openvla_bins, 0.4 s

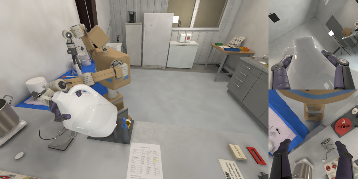R -481 -203 945, 1 83 56, 64 42 -64, 126, tips 0 -74 146, 0 74 147. L -211 59 379, 79 10 -61, -33 90 -28, 62, tips 0 31 147, 0 -47 143. Base. Camera 807, -1 -83 -56

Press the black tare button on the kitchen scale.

128 128 128 128 128 128 255 128 128 128 128 128 128 128 128 128 128 128 128 138 128 129 126 128 128 128 127 129 135
